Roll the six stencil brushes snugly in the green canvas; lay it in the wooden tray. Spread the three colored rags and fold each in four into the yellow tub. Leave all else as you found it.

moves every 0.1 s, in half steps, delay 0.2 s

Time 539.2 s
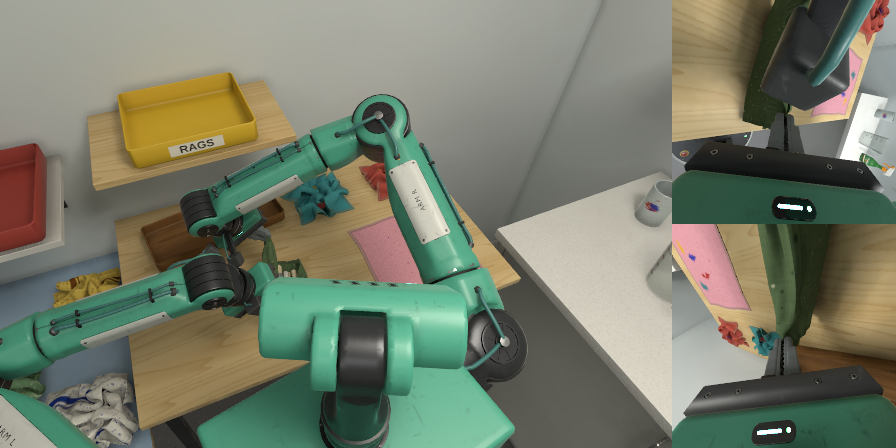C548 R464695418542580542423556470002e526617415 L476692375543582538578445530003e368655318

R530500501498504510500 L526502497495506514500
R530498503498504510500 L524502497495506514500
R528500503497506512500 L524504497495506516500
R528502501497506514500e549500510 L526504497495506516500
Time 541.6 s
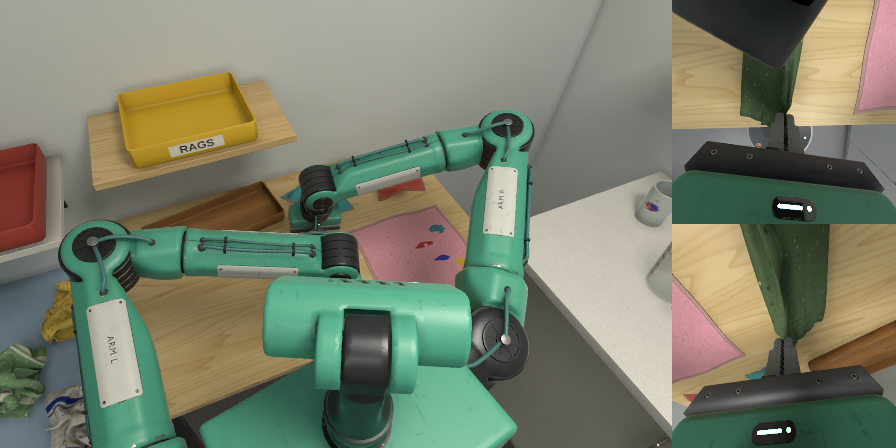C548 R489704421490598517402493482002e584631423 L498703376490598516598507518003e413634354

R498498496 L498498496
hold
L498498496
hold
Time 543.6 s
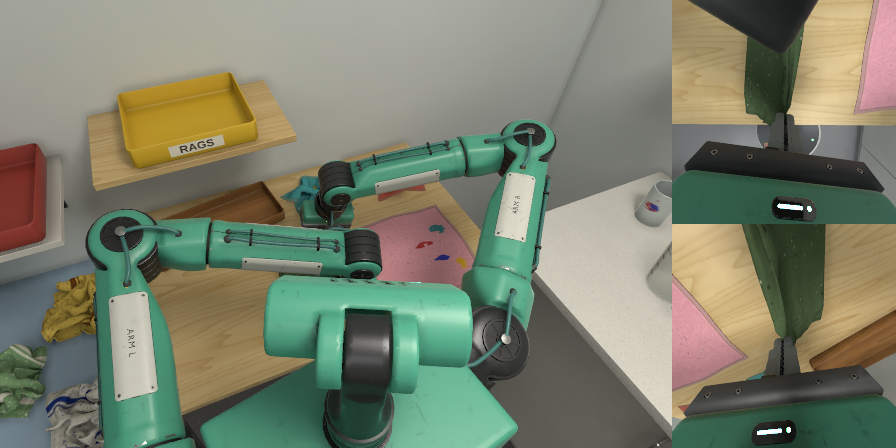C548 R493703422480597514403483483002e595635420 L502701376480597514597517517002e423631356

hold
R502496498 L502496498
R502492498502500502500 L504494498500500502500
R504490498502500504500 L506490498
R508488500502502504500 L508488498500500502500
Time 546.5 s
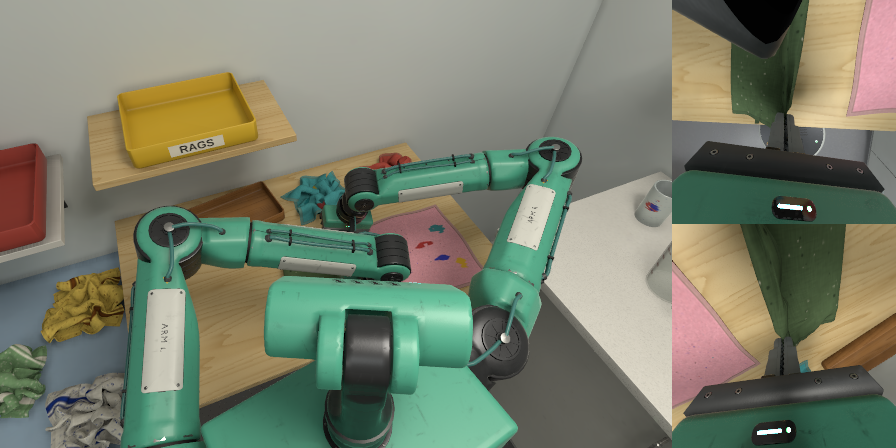C548 R502710423473596511405475484002e608642415 L512709378472595510595526517002e438634361

R500522498496498502500 L502524498498500504500
R500524498 L500526498498500504500
R502526498498500500500 L502526496498500504500
R500524498496500500500 L500526496498500502500
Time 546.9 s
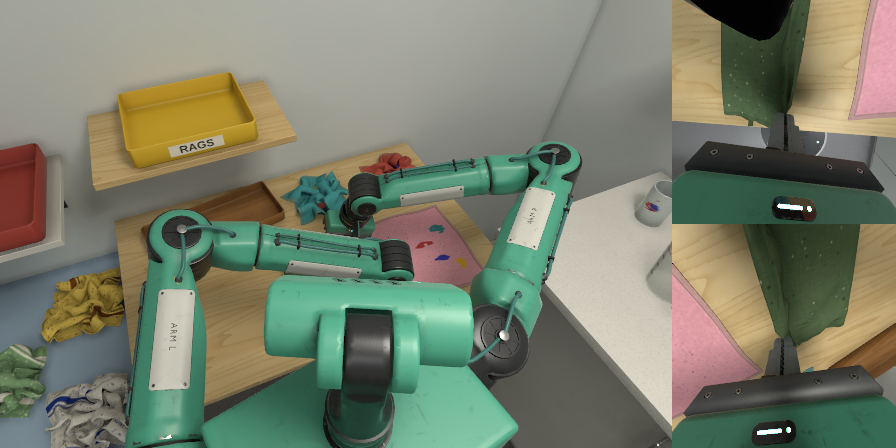C548 R503716423472596508405473483002e609644415 L513715378469595508594529517002e441637362

R498522496494498500500 L498524498498500500500
R496522496 L494522496498498500500
R492518496496498500500 L492520494498498500500
R492514496 L492516494
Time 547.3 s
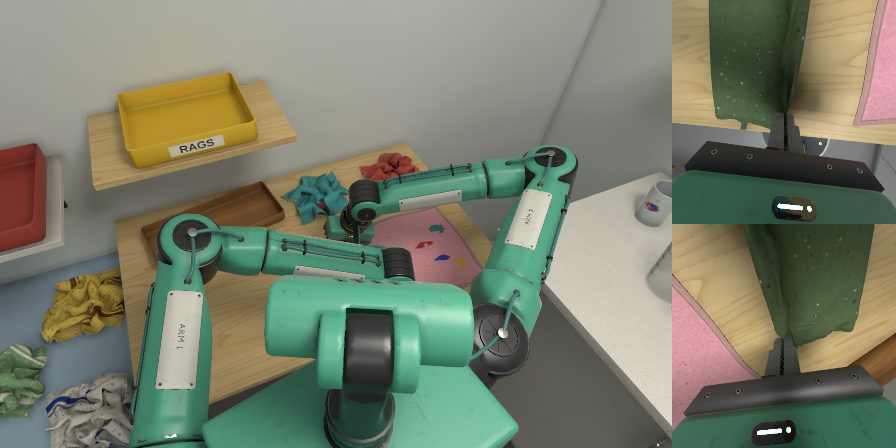C548 R503721423472596505405473484002e609647416 L513721378468594507594531517002e443640363

R494508496 L494510496
R496504496500500500500 L496504498498500500500
hold
R500498498 L500498496500500500500
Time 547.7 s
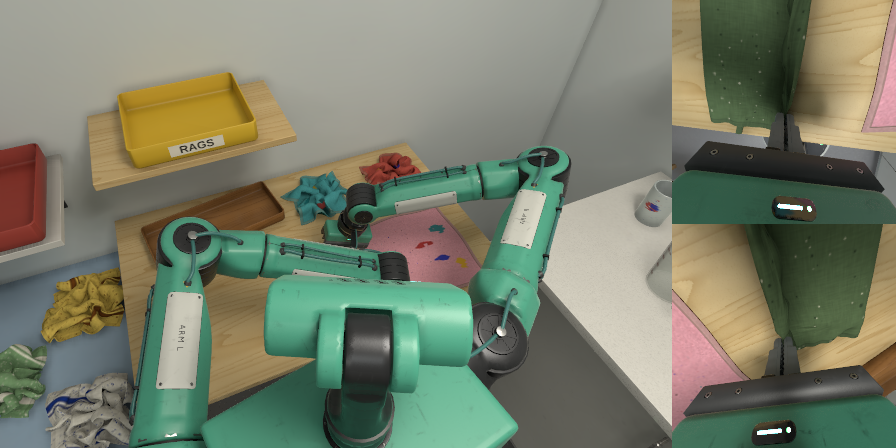C548 R502725423471596502405472483002e607648417 L511724378468594506594531517002e442643363

hold
hold
hold
R500498498500500500520 L500498498500500500519
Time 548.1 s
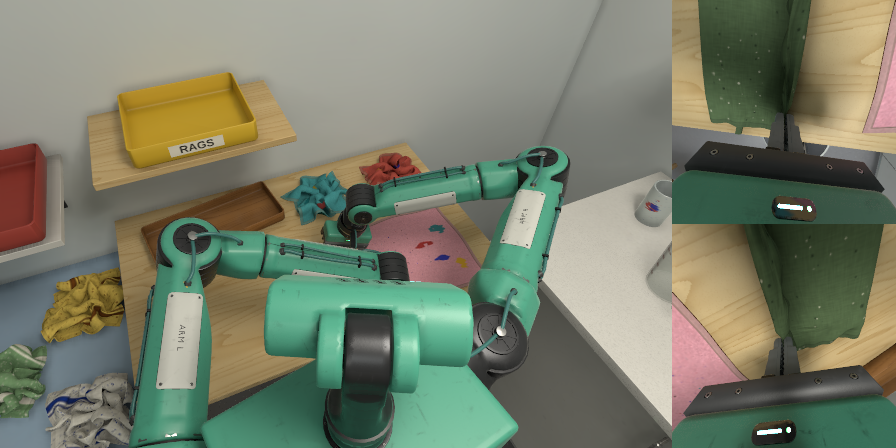C548 R502725423471596502405472483002e607648417 L511725378468594505594531517002e442643363

hold
hold
hold
hold
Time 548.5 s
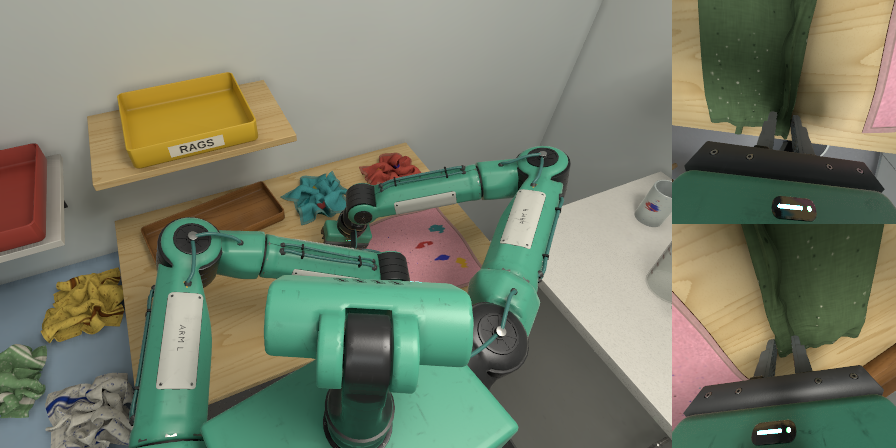C548 R502725423471596502405472483022e607648417 L511725378468594505594531517021e442643363

hold
hold
hold
R498496496502500494524 L498496496502500494524
R498492496501500488500 L496494496503500486500
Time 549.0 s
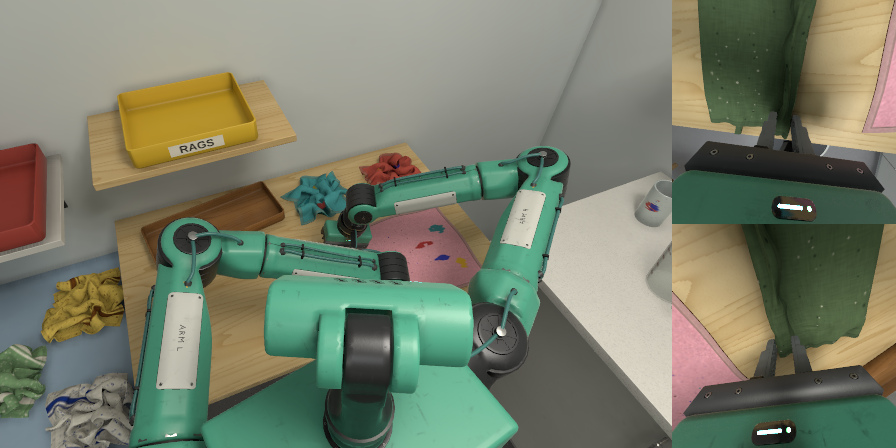C548 R502725423471596502405472483022e607648417 L511725378468594505594531517021e442643363

R494490496503500482500 L494492496505500480500
R494490496503500478500e451472518 L494492496505500476500
R496492496503500476500 L496492496505500474500e443508489
R496490496503500476500 L496492496505500474500
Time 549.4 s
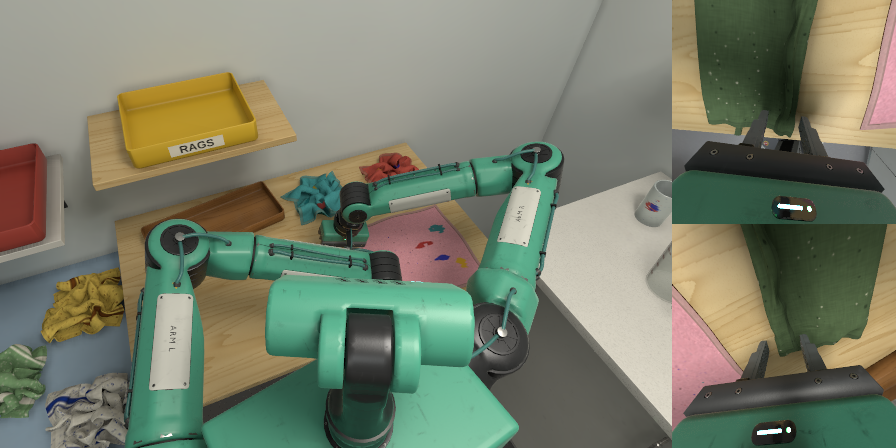C548 R501724423479598503404480483046e602646419 L511724378476597507596522517045e436643362

R496490496503500476500 L498490496505500474500
R496492496503500478500 L496492496503500478500
R496492496503500484500 L496494496503500484500
R498494498502500490500 L498496496503500488500
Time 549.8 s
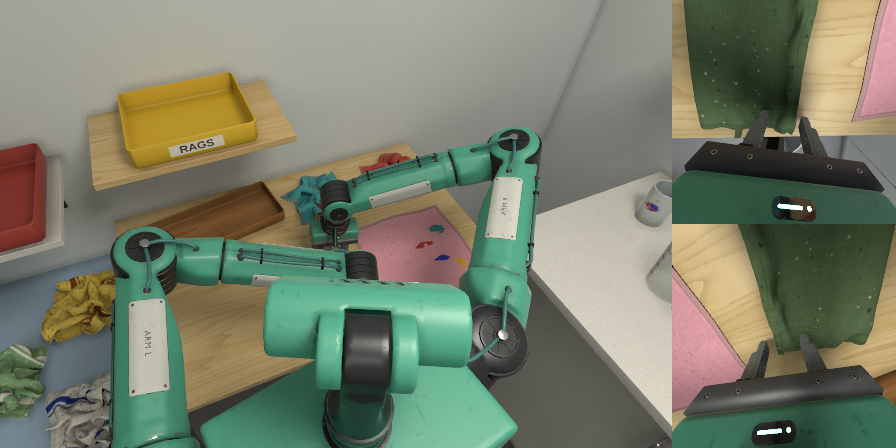C548 R501723423497600505401498483046e591640423 L510722377496599510598503518045e423645360

R500496498502500494500
L500496498500500498500
L500498498
hold
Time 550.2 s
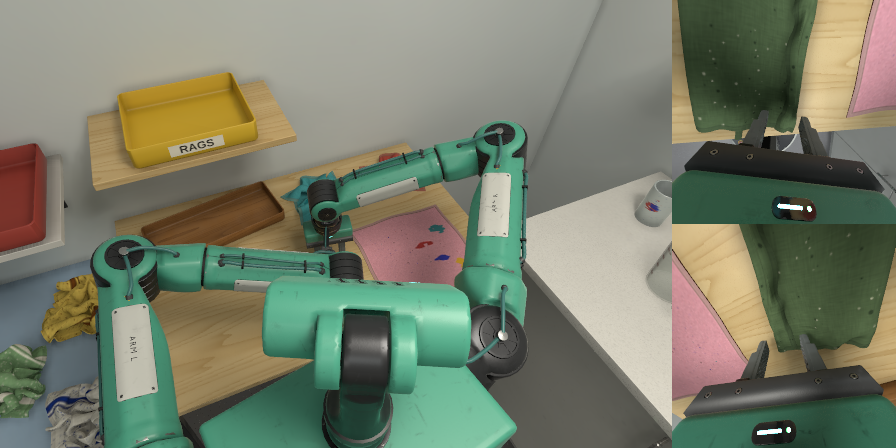C548 R500722423506600506402507483046e585638424 L509721377505599512598493518045e417648358

hold
hold
R494490498498500504492 L494488492498500502492
R484482499494500506500 L487480487496502506500
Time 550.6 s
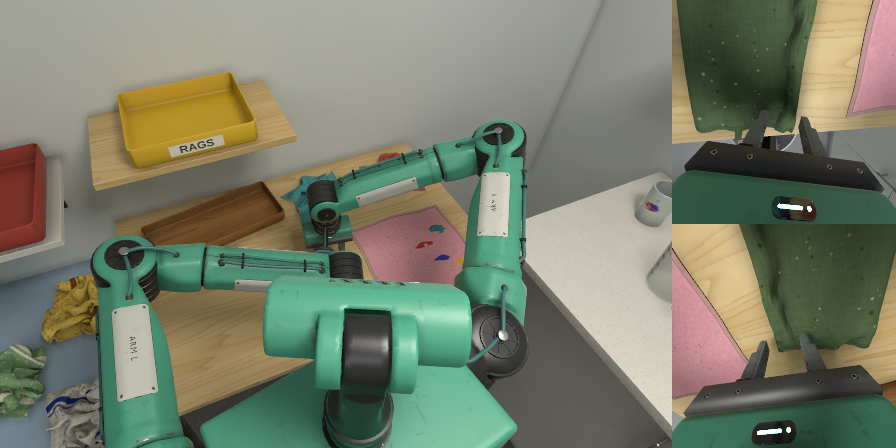C548 R500722423506600507402507483046e584638424 L509721377505599512598493518045e417648358

R474478499493500510500 L481480483494502508500
R468482498493500512500 L473484479493500510500
R462490498493500512500 L467490478493500512500
R460496496495500510500 L465494478493500510500
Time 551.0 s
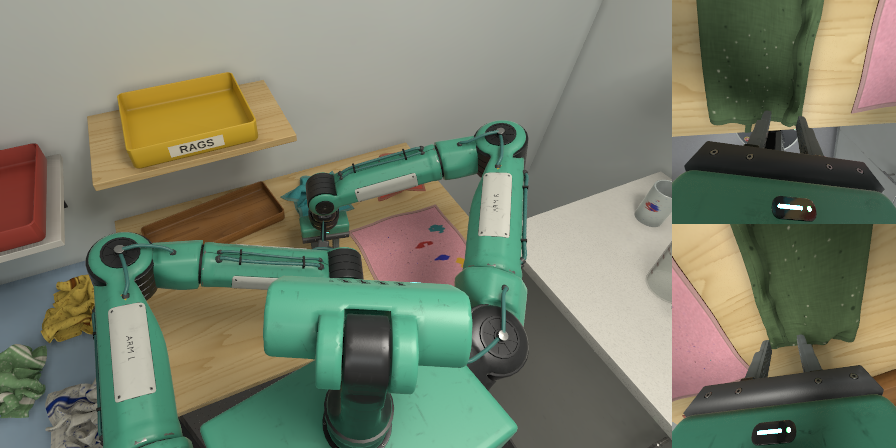C548 R496719423500600503402501483038e585638424 L506718375500600508599498517037e416645357

R460498494494500508500 L463498480495500510500
R462498492494498508500 L463498482495500510500
R470498493496498508500 L471500483e488490493
R478496495498500506500 L479500489498500504500
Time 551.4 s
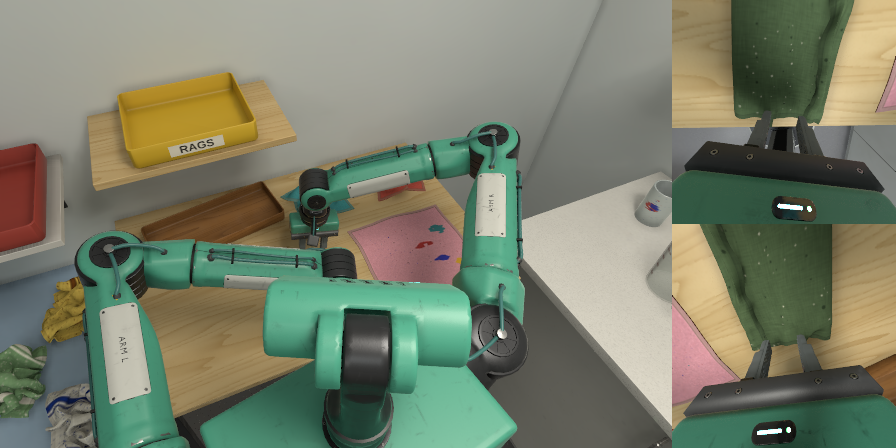C548 R488718423493600497402493483038e582639426 L499717371492600504598507517037e414643356

R488498495 L490498493
hold
hold
hold
